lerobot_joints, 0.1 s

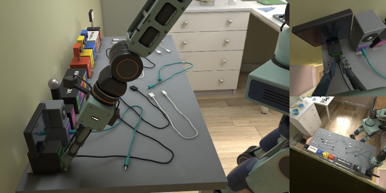R joints -81 49 -18 98 16 4 10, 327 594 850, 35 41 -84, 74 -67 -2, 18. Torso joints 359. Base. Camera -176 812 1313, 62 -59 -51, -70 -71 -2
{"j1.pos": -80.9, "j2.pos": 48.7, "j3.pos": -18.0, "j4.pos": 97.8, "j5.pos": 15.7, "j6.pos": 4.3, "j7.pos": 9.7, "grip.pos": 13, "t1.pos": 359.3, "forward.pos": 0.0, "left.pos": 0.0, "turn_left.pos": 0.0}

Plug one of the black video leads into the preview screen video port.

{"j1.pos": -81.9, "j2.pos": 47.3, "j3.pos": -18.4, "j4.pos": 99.8, "j5.pos": 15.7, "j6.pos": 5.9, "j7.pos": 9.9, "grip.pos": 0, "t1.pos": 359.5, "forward.pos": -0.1, "left.pos": -0.1, "turn_left.pos": 0.0}
